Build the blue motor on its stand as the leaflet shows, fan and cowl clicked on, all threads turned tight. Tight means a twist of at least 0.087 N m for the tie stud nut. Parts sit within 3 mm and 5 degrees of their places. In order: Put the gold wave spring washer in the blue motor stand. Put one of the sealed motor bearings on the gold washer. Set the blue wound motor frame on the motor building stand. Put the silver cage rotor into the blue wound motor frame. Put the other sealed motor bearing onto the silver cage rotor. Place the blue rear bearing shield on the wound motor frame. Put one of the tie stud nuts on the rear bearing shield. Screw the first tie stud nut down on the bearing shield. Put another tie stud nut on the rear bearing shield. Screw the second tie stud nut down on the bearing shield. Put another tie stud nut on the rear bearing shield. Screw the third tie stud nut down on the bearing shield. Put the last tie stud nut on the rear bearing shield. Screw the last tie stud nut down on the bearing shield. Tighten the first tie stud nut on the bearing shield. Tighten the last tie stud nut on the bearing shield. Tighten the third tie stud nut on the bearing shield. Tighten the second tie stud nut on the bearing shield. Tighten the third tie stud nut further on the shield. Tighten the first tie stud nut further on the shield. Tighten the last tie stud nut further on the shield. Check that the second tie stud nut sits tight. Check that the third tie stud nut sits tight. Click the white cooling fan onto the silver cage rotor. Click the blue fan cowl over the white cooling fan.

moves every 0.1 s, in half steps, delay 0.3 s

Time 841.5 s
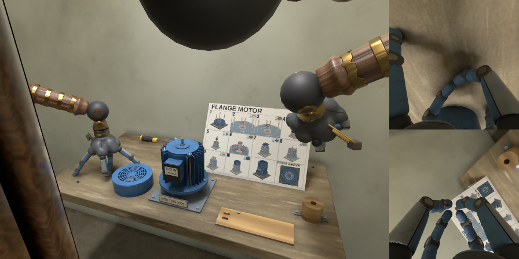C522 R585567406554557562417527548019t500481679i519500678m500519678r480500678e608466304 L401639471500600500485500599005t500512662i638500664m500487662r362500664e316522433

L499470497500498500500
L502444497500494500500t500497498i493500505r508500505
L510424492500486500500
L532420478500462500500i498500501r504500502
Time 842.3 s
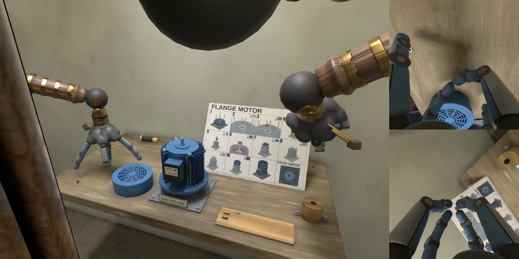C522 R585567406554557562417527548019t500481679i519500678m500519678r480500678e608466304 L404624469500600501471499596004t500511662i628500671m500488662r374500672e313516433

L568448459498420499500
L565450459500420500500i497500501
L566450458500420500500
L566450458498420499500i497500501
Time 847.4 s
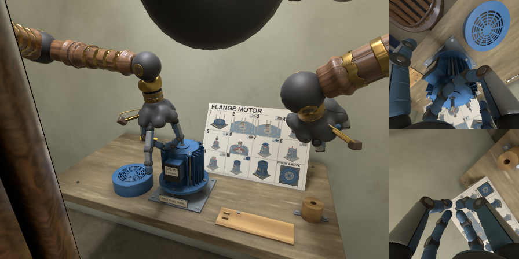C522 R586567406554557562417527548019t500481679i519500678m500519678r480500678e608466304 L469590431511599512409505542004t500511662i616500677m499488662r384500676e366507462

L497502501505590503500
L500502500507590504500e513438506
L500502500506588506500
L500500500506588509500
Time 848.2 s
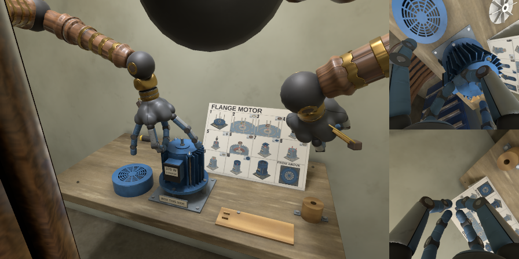C522 R586567406554557562417527548019t500481679i519500678m500519678r480500678e608466304 L469590431517599500525495597004t500511662i616500677m499488662r384500676e367481464

L500502500519604510500
L498502499519592508500e551462495
L498502499511554505500
hold
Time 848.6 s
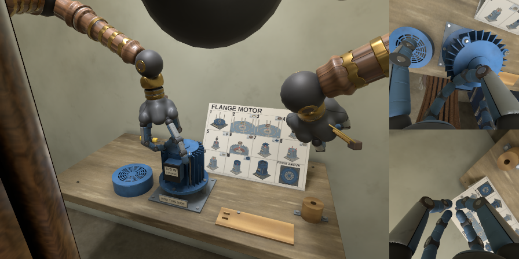C522 R586567406554557562417527548019t500481679i519500678m500519678r480500678e608466304 L469591431508600501584493554004t500511662i616500677m499488662r384500676e379470465

hold
L496500499500500500500
hold
L498500499i499500500m502508494r501500501
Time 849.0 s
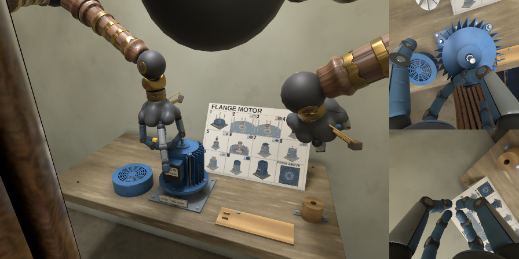C522 R586567406554557562417527548019t500481679i519500678m500519678r480500678e608466305 L469591431506600507599494513004t500511662i616500677m499488662r384500676e385464464

hold
hold
hold
hold
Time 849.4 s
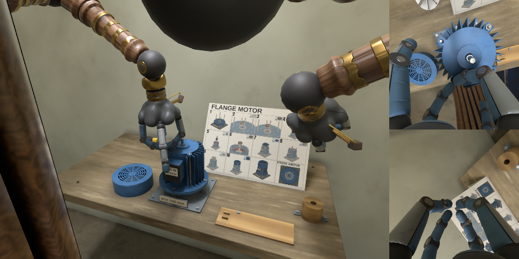C522 R586567406554557562417527548019t500481679i519500678m500519678r480500678e608466304 L469590431505600506599494513004t500511662i616500677m499488662r384500677e386464464

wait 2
Lt500497498m501505497
L497502501t500499500m500501500
L497502501501500498500t500501500m500499500
L497502501499492497500t500502500m500498500
L497502501491452496500t500503500m500497500
L497500501481410492500t500503500m500496500e456542505
L497500501481396490500t500503500i502500499r498500499
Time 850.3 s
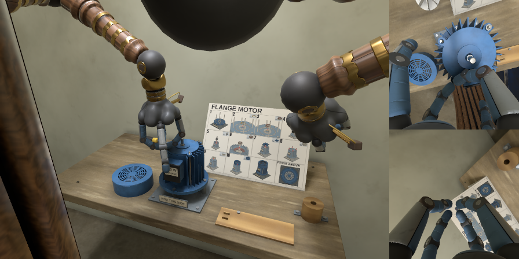C522 R586567406554557562417527548019t500481679i519500678m500519678r480500678e608466304 L469591431506600507599493514004t500511662i615500677m499488662r385500677e385464464

L496500499484398487500i507500497r493500496
L494500498487404487500i518500490m501499501r483500491e446546498
L497498498489408488500i520500488r480500488
L497498498491412489500t500501501i520500487r481500488
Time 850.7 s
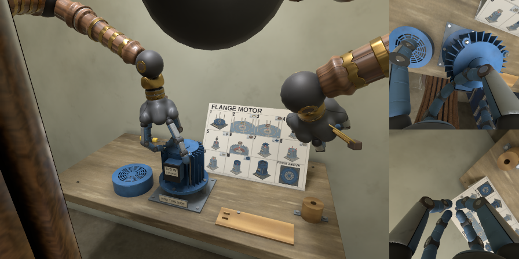C522 R586567406554557562417527548019t500481679i519500678m500519678r480500678e608466304 L469591431510599500570493571012t500515662i616500676m499484662r384500677e377472465

L498500496494414491500i514500490r486500490
L497500498496416492500r491500493e482554495
L498500496496416495500i504500496r495500496
L499500497495412497500i503500498
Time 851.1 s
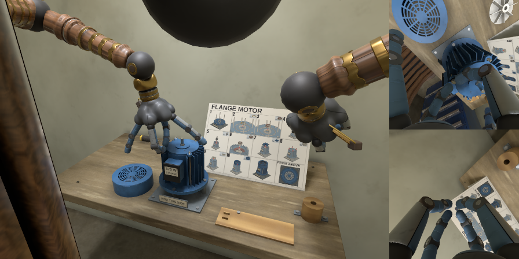C522 R586567406554557562417527548019t500481679i519500678m500519678r480500678e608466304 L469591431519598502508497600014t500516663i639500663m500483663r361500664e366483464

L499500497494410498500e513554499
L499500497491406499500r499500499
L499498497489404502500
L498500499484400502500e517560492
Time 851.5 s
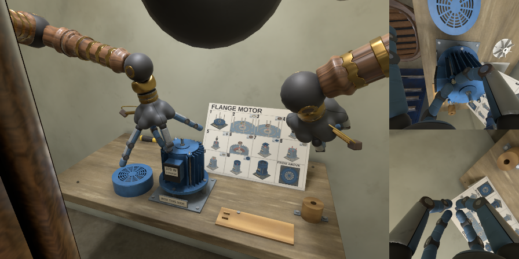C522 R586567406554557562417527548019t500481679i519500678m500519678r480500678e608466304 L469591431518598510445501583014t500517663i646500658m500483663r355500658e363495463

L499500502483394501500
L497500501481392500500
L497500501479390496500e487570477
L497500501479388491500
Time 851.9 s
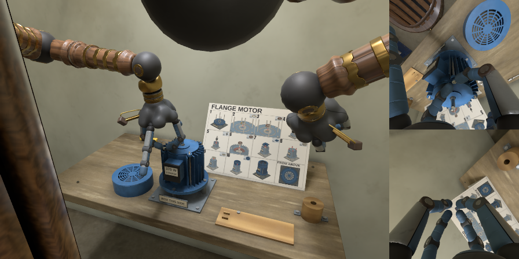C522 R586567406554557562417527548019t500481679i519500678m500519678r480500678e608466304 L469591431509599510403506523014t500517663i646500658m500483663r354500658e366508462

L497500501482390488500e464574464
L497500498483392486500
L496498499486396486500
L497500498489398488500e476574453
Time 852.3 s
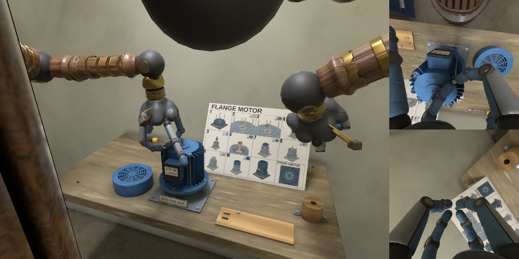C522 R586567406554557562417527548019t500481679i519500678m500519678r480500678e608466304 L469591431508600501419507442014t500517663i646500658m500483663r354500658e363524457

L495500497492400490500
L498500496494402491500e501568455
L499500497494402494500
L499498497495402497500e531564461
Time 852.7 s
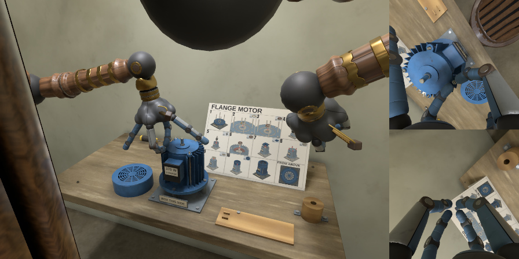C522 R585567406554557562417527548019t500481679i519500678m500519678r480500678e608466304 L469591431518598501486504401014t500517663i646500658m500483663r354500658e356541447

L499500497497428498500
L499500497500468500500
L497500498
hold
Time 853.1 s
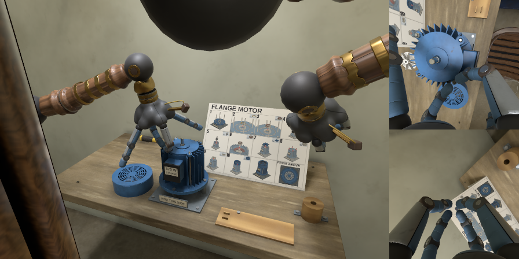C522 R586567406554557562417527548019t500481679i519500678m500519678r480500678e608466304 L469591431518598510555498417014t500517663i646500658m500483663r354500658e358556437

Lt500499500m500501500
Lt500495500m500505500e497490508
Le496482514
Lt500495500m500505500e495478518
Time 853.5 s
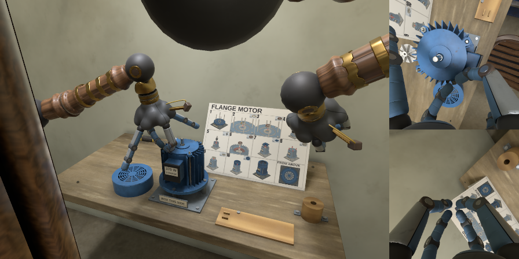C522 R586567406554557562417527548019t500481679i519500678m500519678r480500678e608466304 L469591431517598511561499421014t500517663i646500658m500483663r354500658e360559435

L498498499t500500499m500505500e497478519
Lt500498498m500503497r501500501e496482514
Lt500496497i497500503m500505495r504500504
L497500498500526500500i495500505r506500505
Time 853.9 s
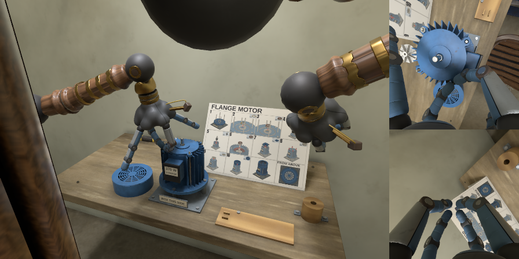C522 R586567406554557562417527548019t500481679i519500678m500519678r480500678e608466304 L469591431517598512561499421005t500512664i646500658m500487664r354500658e360556437

L497500498504566501500i494500505r506500505e475454527
L497500501506592502500i495500504m500505497r504500503
L496500502506598506500i497500502e484428542
L496500502506600509500r499500499
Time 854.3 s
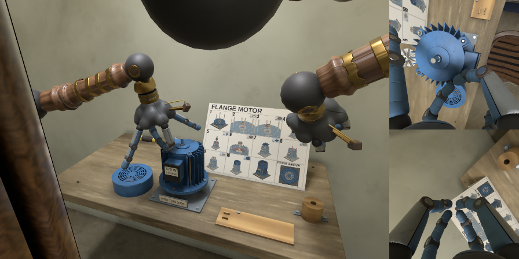C522 R586567406554557562417527548019t500481679i519500678m500519678r480500678e608466304 L469591431518598510549499413004t500511662i642500661m500488662r360500663e358552440

L499500502508600510500i501500499m499506496e513424545
L499500502509602511500t500496498i502500498m499507496r498500499
L499500502511598512500t500496497i502500499m500507495r499500499e534450532
L499500502514592512500t500495497i501500499m500508495r501500500
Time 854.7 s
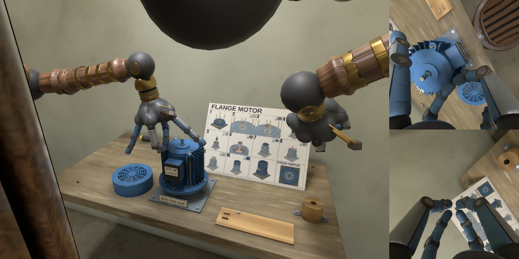C522 R586567406554557562417527548019t500481679i519500678m500519678r480500678e608466304 L469591430517599501476505403004t500511662i633500668m500488663r366500668e355537449

L500500500515590510500t500494496i500500499m500509494r503500502
L498500499519600508500i498500501r507500505e532434528
L498502499522608507500i493500504r508500505
L498502499523610505500i492500505r505500503e522432522
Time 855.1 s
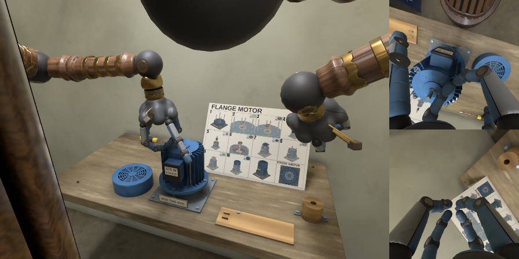C522 R586567406554557562417527548019t500481679i519500678m500519678r480500678e608466304 L469591430508600501417508444004t500511663i632500669m500488663r367500668e361524456

L498502499521608502500i492500505
L497502501517604499500i493500504r503500501e493438510
L497502501514600497500
L497502501510596499500r504500502
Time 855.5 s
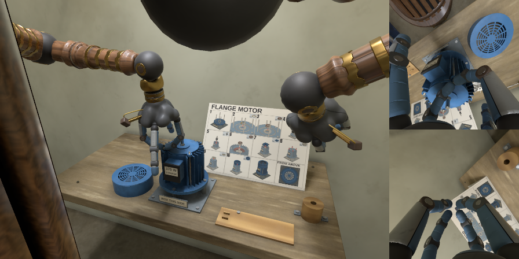C522 R586567406554557562417527548019t500481679i519500678m500519678r480500678e608466304 L469591431508599511403506523003t500512663i625500673m501489663r374500673e367509462

L497502501507592500500i498500501m499508494r505500503e489444502
L499502502506590502500
L499502502505588503500
L499502502505584503500e513446502
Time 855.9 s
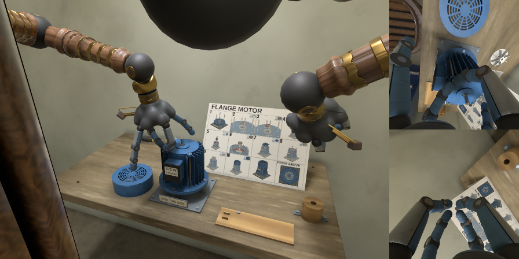C522 R585567406554557562417527548019t500481679i519500678m500519678r480500678e608466304 L469591431517598510445501584003t500512663i620500676m501489662r378500674e365496463

L500502500506584506500
L500502500508586510500
L502502501508588510500
L501502498512592510500e553452504
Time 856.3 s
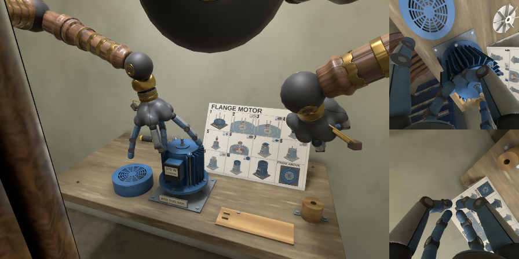C522 R586567406554557562417527548019t500481679i519500678m500519678r480500678e608466304 L469591431519598502508496600004t500511663i619500676m501488662r382500677e365483464

L501502498514596512500
L501502498518602512500
L499502497521608509500e562460493
L499502497516580505500
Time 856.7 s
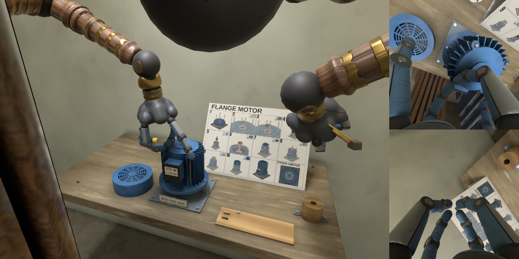C522 R586567406554557562417527548019t500481679i519500678m500519678r480500678e608466304 L469591431511599500570493571004t500511663i619500676m501488662r382500677e375472465

L498502499508534503500
hold
hold
L498500499500500500500
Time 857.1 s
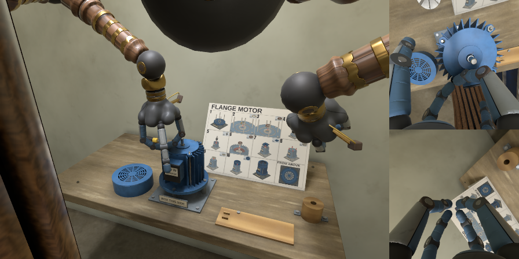C522 R586567406554557562417527548019t500481679i519500678m500519678r480500678e608466304 L469591431506600507599493514004t500511663i619500676m500488662r382500677e386462464

hold
hold
hold
hold
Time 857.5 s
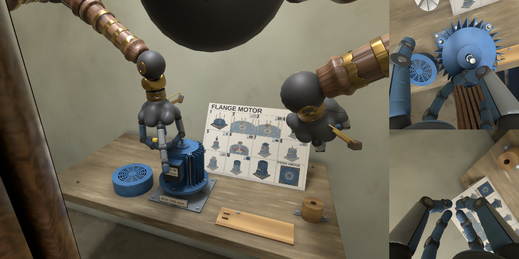C522 R586567406554557562417527548019t500481679i519500678m500519678r480500678e608466304 L469591431506600507599493512004t500511663i619500676m500488663r382500677e387462463

L498498499500500500500
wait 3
L498500499t500497497m499506496
L498502499499498497500t500499499m500501499
Lt500501500m500499500
L498502499498490499500t500502500m500498500
L498502499491452496500t500503500m500497500
L497500501483410493500t500503500m500497500e461538505
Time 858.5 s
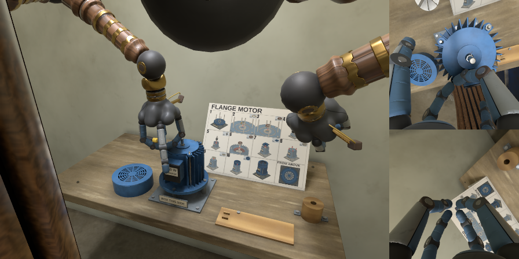C522 R586567406554557562417527548019t500481679i519500678m500519678r480500678e608466304 L469591431506600507599493513004t500511663i619500676m500488663r382500677e387462464

L494500501481396490500t500503500m499496500
L496500499482398488500
L494500498486404488500t500502500i505500497m500499500r495500497e447546501
L496500499491410489500i515500491r485500491
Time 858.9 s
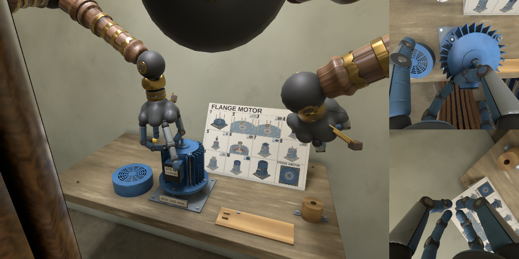C522 R586567406554557562417527548019t500481679i519500678m500519678r480500678e608466304 L469591431507600502588493547009t500513663i619500676m501485662r382500677e382467464

L498498496493412488500t500501500i517500490r484500490
L498500496494414491500i516500489r484500489
L497500498496416492500i512500491m500500501r486500489e481550500
L498500496494414494500i509500492r489500491
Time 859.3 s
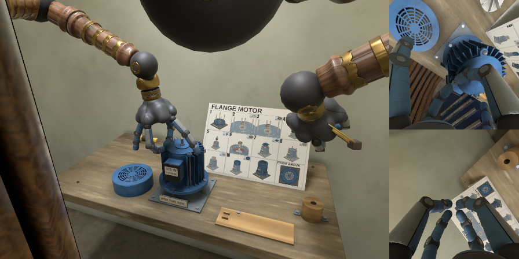C522 R585567406554557562417527548019t500481679i519500678m500519678r480500678e608466304 L469591431516599500533495594014t500516663i625500673m500483662r376500674e370477464

L499500497495412497500i506500495r493500494
L499500497494410498500r496500497
L499498497491406499500i504500496e514558497
L498500499490404501500i502500498
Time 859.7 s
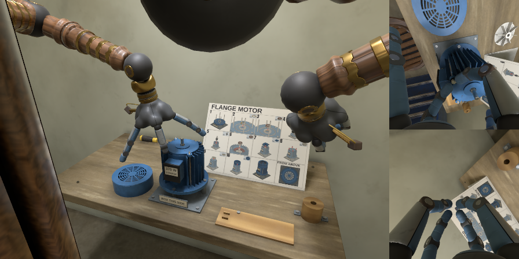C522 R586567406554557562417527548019t500481679i519500678m500519678r480500678e608466304 L469591431519598507468499595014t500516663i643500660m500483663r358500661e364488464

L498500499486398503500i502500498e518560495
L500500500483392501500i504500497
L498498499479388498500e496566485
L497500501477386495500i502500498
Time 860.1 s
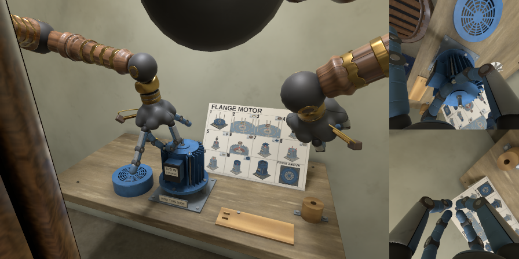C522 R586567406554557562417527548019t500481679i519500678m500519678r480500678e608466304 L469591431513598512414505551014t500516663i644500660m500483663r354500657e366502463

L497500501478388490500e468570472
L494500501481390490500
L496500499484394487500
L497500498487396487500e464578457
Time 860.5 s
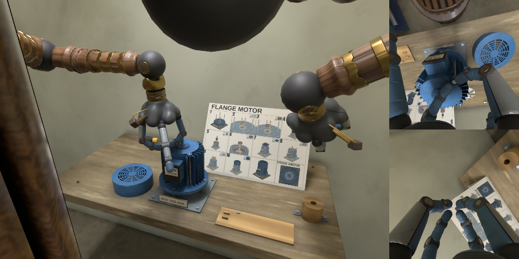C522 R586567406554557562417527548019t500481679i519500678m500519678r480500678e608466304 L469591431507600504405507468014t500516663i646500657m500483663r354500657e365517459

L497500498490398486500
L497500498492400490500e484568458
L498498496494402491500
L498498496494402494500
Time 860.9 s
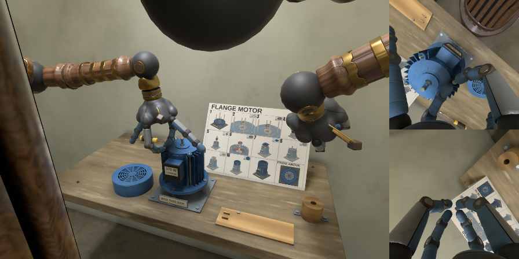C522 R586567406554557562417527548019t500481679i519500678m500519678r480500678e608466304 L469591431515599499460505409014t500516663i646500657m500483663r354500657e357534451

L499500497495402497500e527566463
L498500499497430498500
L498500499500472500500
hold
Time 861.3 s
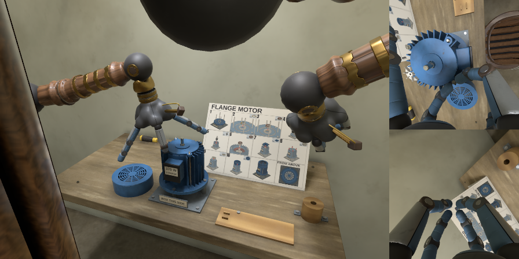C522 R586567406554557562417527548019t500481679i519500678m500519678r480500678e608466304 L469591431519598507534500406014t500516663i646500657m500483663r354500657e356550441

hold
hold
hold
L498498496
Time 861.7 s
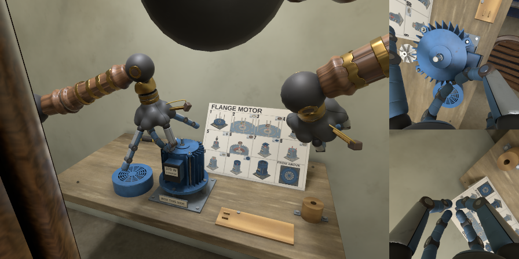C522 R586567406554557562417527548019t500481679i519500678m500519678r480500678e608466304 L469591431517598511562498421014t500516663i646500657m500483663r354500657e359555438

hold
hold
Lt500499500m500501500e498488511
Lt500495500m500505500e496480517
hold
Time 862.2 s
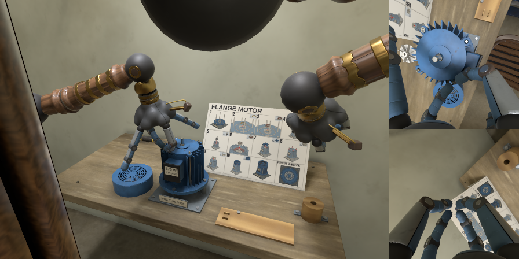C522 R586567406554557562417527548019t500481679i519500678m500519678r480500678e608466304 L469591431517598511561499421014t500516663i646500657m500483663r354500657e359555438

Lt500495500m500505500
Lt500495500m500506500
L498498499500506500500t500499499i499500501m500503498r501500501
L498500499503542499500t500498497i495500505m500506495r503500503e483468518
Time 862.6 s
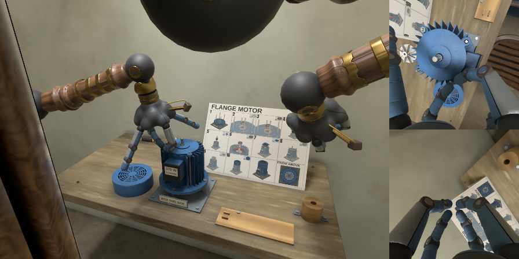C522 R586567406554557562417527548019t500481679i519500678m500519678r480500678e608466304 L469591431517598511561499421007t500513663i646500657m500486663r354500657e359552440

L497502501506580502500i493500506r505500505
L497500501507596504500i493500506r506500505
L497500501506598506500i494500504m500505496r505500504e491428539
L497500501506600509500t500497498i494500504r504500503
